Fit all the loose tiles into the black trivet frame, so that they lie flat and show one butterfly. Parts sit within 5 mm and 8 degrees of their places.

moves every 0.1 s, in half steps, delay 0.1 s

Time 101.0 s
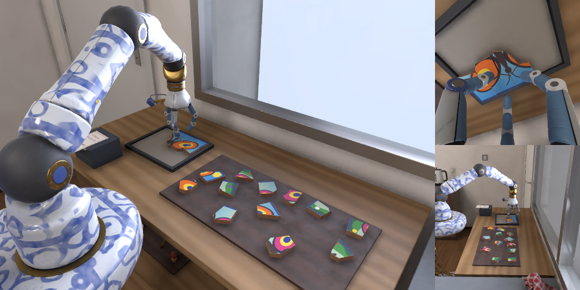C531 R468629496500600501524499597053t500465647i530517647m470517647e450533426

R557498379500564500500e520432438
R557500379500564502500
R553498379498564502500
R555498379498564502500
R555504381498564500500
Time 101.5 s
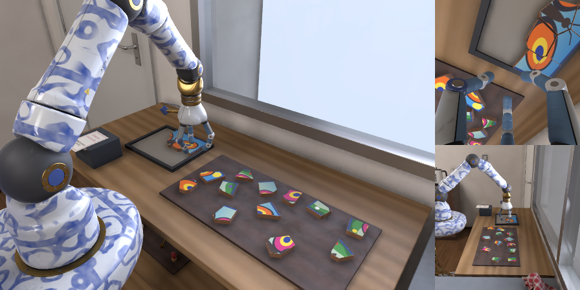C531 R484629461500600501578499562053t500465647i530517647m470517647e455513407

R551508391498558500500
R540512413498546502500
R528516438498534502500
R517516466498518500500
R506512487
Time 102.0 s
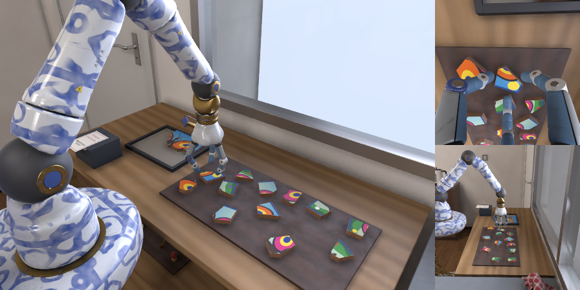C531 R494632440500600500596500528053t500465647i530517647m470517647e458509400

hold
R500500500500500500500
hold
R500500500
hold
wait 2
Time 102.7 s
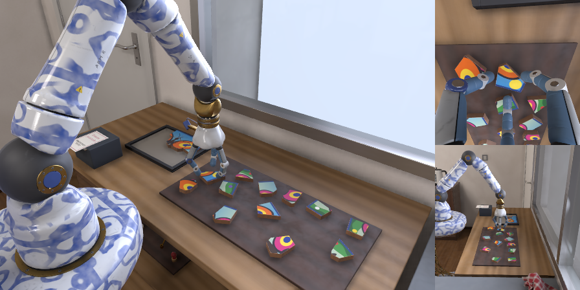C531 R494633440500600500596500527053t500465647i530517647m470517647e458510400

R500502500
R500504498
R500508498500502500500
R500510498
R500510498
R500508498
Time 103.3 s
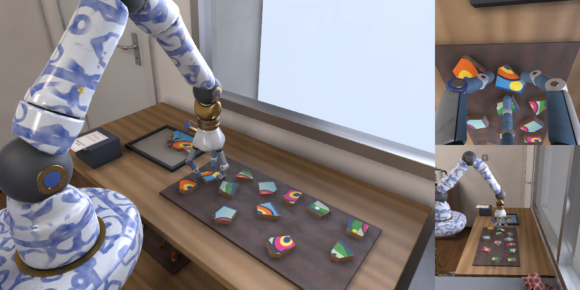C531 R494635439500600500596500527053t500465647i530517647m470517647e459511401

R500508500
R500510500
R500510500t500505500i495497500m505498500
R500508500
R498506500t500505500m505497500
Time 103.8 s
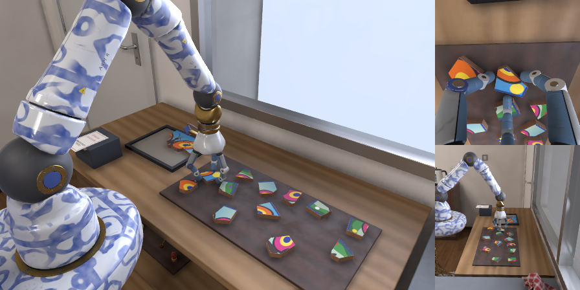C531 R494638439500600500596500527047t500469647i527516647m473516647e460512402

Rt500501500i499499500m501499500
Rt500504499i495497498m505497498
hold
Rt500504499i494497498m506497498
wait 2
R502486500m505498499
R500472500
